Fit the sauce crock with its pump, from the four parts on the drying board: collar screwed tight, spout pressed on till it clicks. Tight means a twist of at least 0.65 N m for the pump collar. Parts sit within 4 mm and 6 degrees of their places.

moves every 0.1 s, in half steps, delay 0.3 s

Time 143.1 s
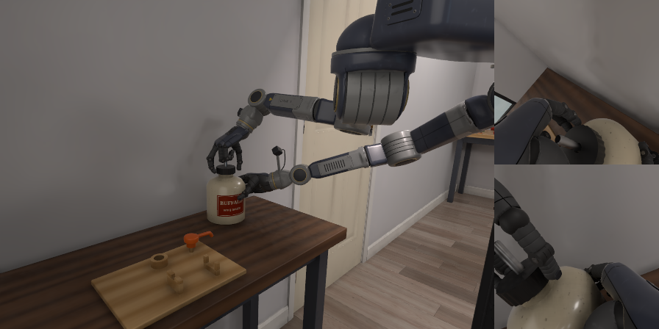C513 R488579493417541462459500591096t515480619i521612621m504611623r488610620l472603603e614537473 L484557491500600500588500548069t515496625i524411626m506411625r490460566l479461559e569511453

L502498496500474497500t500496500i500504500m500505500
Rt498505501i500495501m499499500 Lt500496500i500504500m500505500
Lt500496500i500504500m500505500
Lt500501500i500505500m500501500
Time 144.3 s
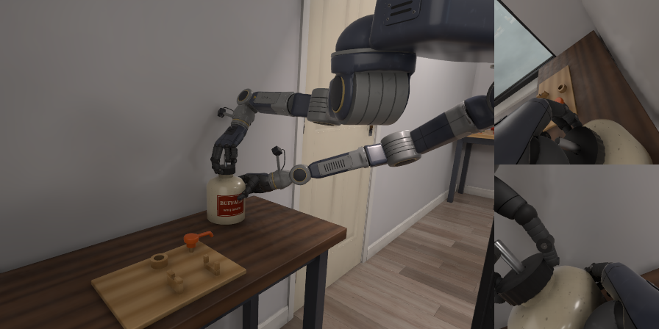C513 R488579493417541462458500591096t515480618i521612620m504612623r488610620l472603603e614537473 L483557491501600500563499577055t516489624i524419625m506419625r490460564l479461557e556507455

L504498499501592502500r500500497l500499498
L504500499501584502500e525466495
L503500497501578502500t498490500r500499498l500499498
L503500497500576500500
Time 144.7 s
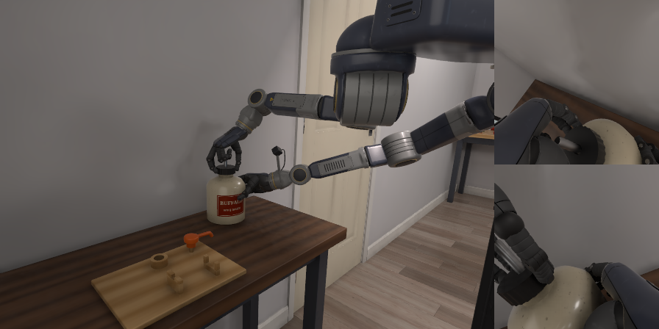C513 R488579493417541462458500591096t515481618i521612620m504612623r488610620l472603603e614538473 L483558491501600500599499515054t516489624i524419625m506420625r490460560l479460555e575509451

L503500497500574500500
L503500497500576500500t498491499m501507499r499499499l500499499
L503500497502578499500
L503500497502584499500
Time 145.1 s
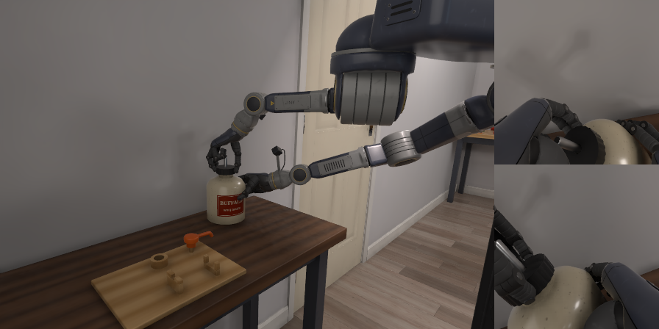C513 R488579493417541462458500591096t515480618i521612620m504612623r488610620l472603603e614537473 L483558491500600500590499456054t516489625i524419625m506419625r491459558l479459552e578500451

L503500497502594499500t498491499r500499499
L502500499502600499500e399500514
L502500499502602499500
L502500496502604499500e393508501
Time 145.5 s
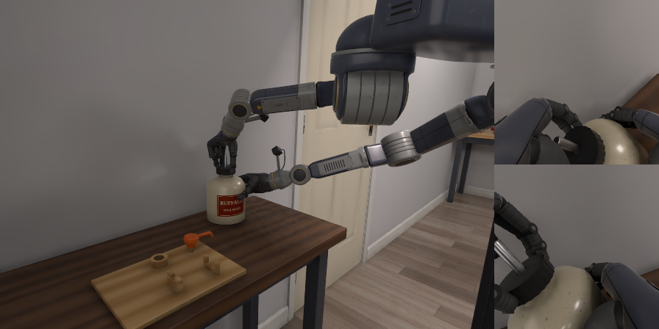C513 R488579493417541462458500591096t515480618i521612620m504612623r488610620l472603603e614537473 L483558491500600499550500413054t516488625i524419625m506419626r490459557l478458551e568495454

L502500496500604497500
L500500497500602497500e398516487
L500500497500602497500
L502500496502596499500
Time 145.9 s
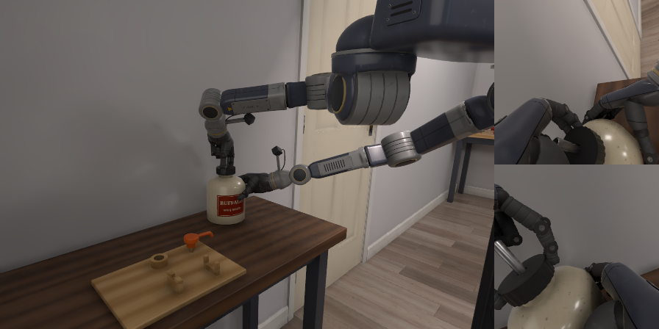C513 R488579493417541462458500591096t515480618i521612620m504612623r488610620l472603603e614537473 L483558491499600500476500403055t515489624i524419625m506419625r490458556l478458551e548496456

L502500496500580500500
L502500496499554498500
L500500494499526498500
Le486496493
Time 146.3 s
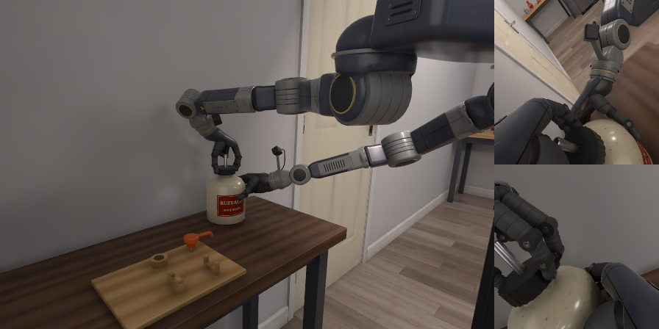C513 R488579493417541462458500591096t515480618i521612620m504612623r488610620l472603603e614538473 L483558491500600501416500445054t515489624i524419625m506420625r490458556l478458551e529500453

hold
L500500497
hold
hold
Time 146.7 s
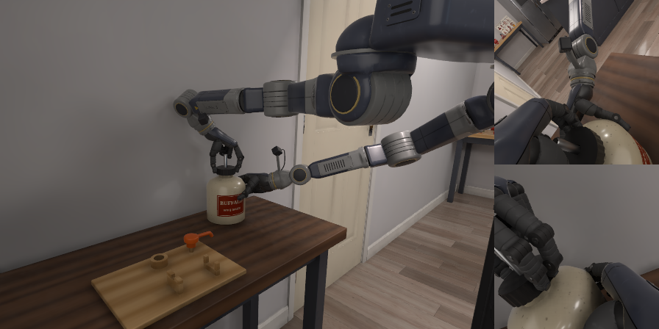C513 R488579493417541462458501591096t515480618i521612620m504612623r488610620l472603603e614537473 L483558491500600500405500468054t514489624i524419625m506419625r490458556l478458551e522501450

L500500497500502500500t500495500i500503500m500504500
Lt500499500i500501500m500501500
Rt497504502i501495503m501498501 L500500497500502500500t500501500i500499500m500499500
Lt500503500i500497500m500498500
Lt500504500i500496500m500497500
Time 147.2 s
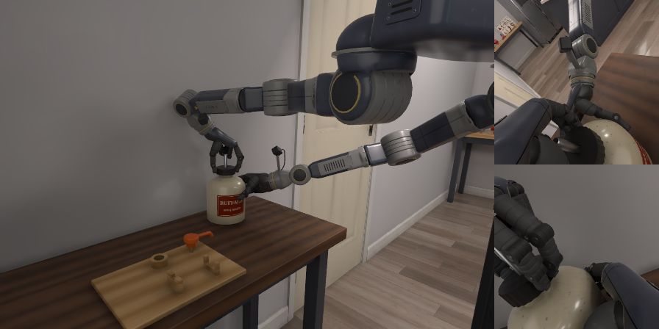C513 R488579493417541462458500591096t515480618i521612620m504612623r488610620l472603603e614536473 L483558491500600500405500468055t514489624i524419626m506419626r490458556l478458551e522501450

L503498497500492500500t500506500i500494500m500493500r500501502l500501501
L503498497500470500500t500504500m500493500r500500504l501502503
L504496499500448500500t500502500m500496500r500501503l501503504
L503496500500424500500r500501506l501501505e562486521
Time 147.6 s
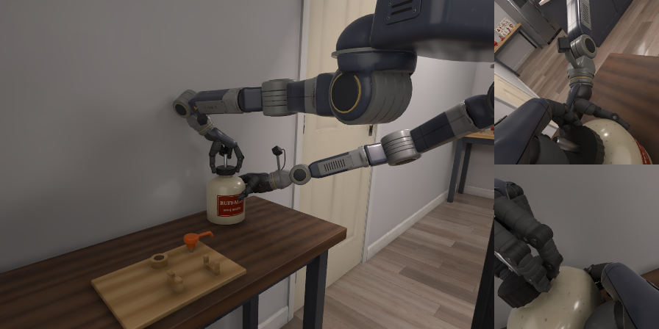C513 R488579493417541462459501591096t515480619i522613621m504611623r488610620l472603603e614537473 L483558491501600500405501469060t515492624i524416626m506416626r490458556l478458551e521501450

L503498500500408500500
Rt499505501i500495502m500499500 L504498499500400500500r500500504l500500503e585482517
L503498497498398501500r500500502
L502498499498400501500r500500502l500500502e595488507
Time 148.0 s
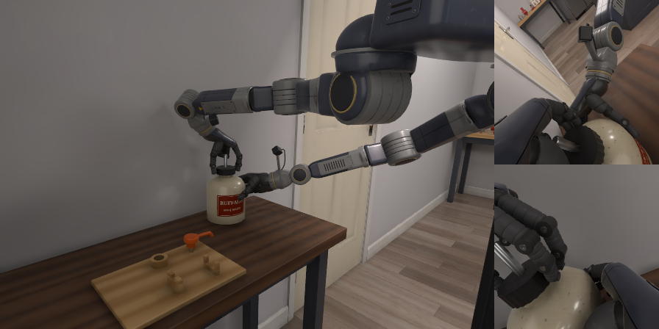C513 R488579493417541462459501591096t515480619i522612621m504611623r488610620l472603603e614537473 L483558491501600500423501436070t515496624i524411626m506410626r490459561l479461555e531499453

L502498499498400501500
L502498499498400501500e599498493
L502498499498400501500
L502498499500410500500e578498484
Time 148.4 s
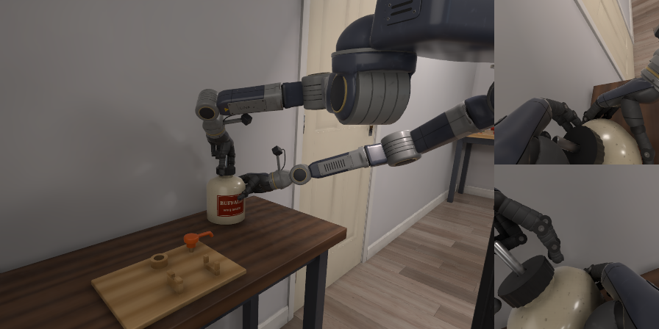C513 R488579493417541462459501591096t515480619i522613621m504612623r488610620l472603603e614537473 L483558491501600500489500401070t515496624i524411626m506410626r490460565l479461559e551496456

L502498499498420501500e560494484
L500498500498426501500
L501498502498428501500
L501500502498430501500
